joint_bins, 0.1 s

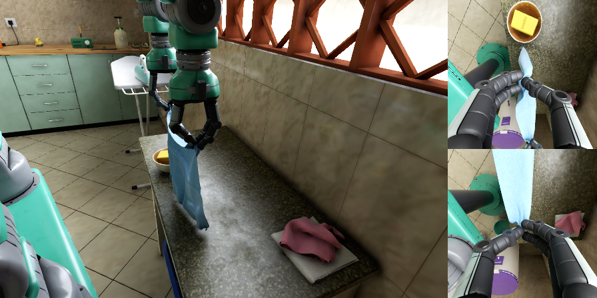R joints -1 -3 -18 29 38 25 2, 400 -141 280, 2 0 -100, 95 -31 2, 0, tips 0 -6 142, 12 6 145, -12 6 145. L joints -5 2 -12 25 27 25 154, 468 80 286, 0 -3 -100, 90 -44 1, 0, tips 0 6 143, 12 -6 145, -12 -7 145. Camera 130 -509 511, 60 64 -48, 74 -67 4

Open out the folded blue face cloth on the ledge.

128 126 124 128 133 132 141 0 128 128 128 128 128 128 128 128 128 129 126 127 128 128 129 129 0 128 128 128 128 128 128 128 128 128
